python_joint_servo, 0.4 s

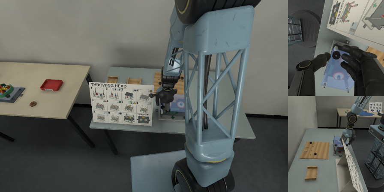R joints -15 22 -16 137 15 23 -18, 495 7 973, 0 0 -100, 100 8 0, 33, tips 0 -29 176, 30 27 178, 0 28 179, -30 27 178. Torso joints 569. Base. Camera 15 194 1714, 61 -8 -79, -12 -99 0
arm.servo_j([-0.259, 0.378, -0.272, 2.383, 0.254, 0.406, -0.307])
arm.gripper.move(0.033)
arm.move_thumb(0.000, -0.029, 0.176)
arm.move_index(0.030, 0.027, 0.178)
arm.move_middle(0.000, 0.028, 0.179)
arm.move_ring(-0.030, 0.027, 0.178)
torso.move(0.569)
base.move(0.000, 0.000, 0.000)

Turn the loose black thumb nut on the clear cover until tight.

arm.servo_j([-0.251, 0.378, -0.266, 2.385, 0.262, 0.406, -0.316])
arm.gripper.move(0.025)
arm.move_thumb(0.000, -0.024, 0.176)
arm.move_index(0.030, 0.023, 0.178)
arm.move_middle(0.000, 0.022, 0.178)
arm.move_ring(-0.030, 0.024, 0.178)
